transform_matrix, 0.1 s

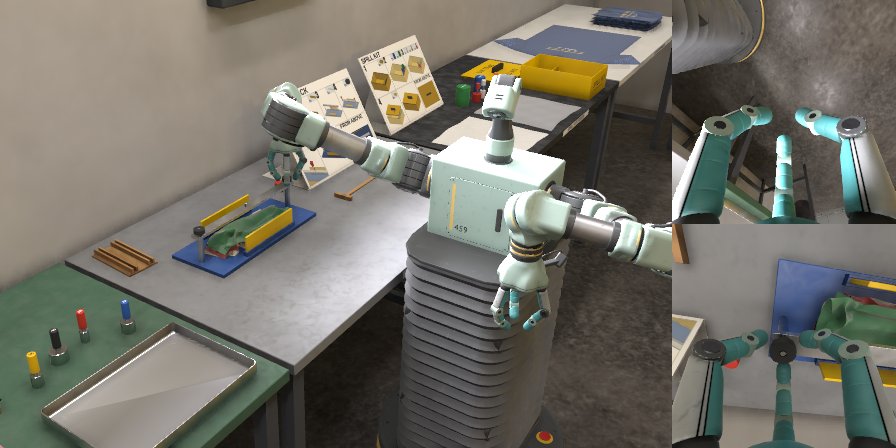R 64 -615 927, 0 0 -100, 94 -35 0, 40, tips 0 -28 147, 23 14 146, -25 14 146. L 405 222 970, 0 0 -100, 0 100 0, 31, tips 0 23 147, 20 -12 147, -21 -12 146. Base. Camera 1580 598 1822, -73 -50 -48, -57 82 0
right matrix: 0.347 0.938 0.001 0.064 0.938 -0.347 -0.004 -0.615 -0.003 0.003 -1.000 0.927; gripper: 0.040; thumb: 0.000 -0.028 0.147; index: 0.023 0.014 0.146; middle: -0.025 0.014 0.146
left matrix: -1.000 -0.005 -0.001 0.405 -0.005 1.000 0.003 0.222 0.001 0.003 -1.000 0.970; gripper: 0.031; thumb: 0.000 0.023 0.147; index: 0.020 -0.012 0.147; middle: -0.021 -0.012 0.146
base: 0.000 0.000 0.000

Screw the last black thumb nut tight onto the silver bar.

right matrix: -0.245 0.970 0.002 0.064 0.970 0.245 -0.002 -0.616 -0.003 0.002 -1.000 0.927; gripper: 0.041; thumb: 0.000 -0.029 0.147; index: 0.029 0.009 0.146
left matrix: -1.000 -0.005 0.000 0.405 -0.005 1.000 0.003 0.221 0.000 0.003 -1.000 0.971; gripper: 0.032; middle: -0.021 -0.012 0.147
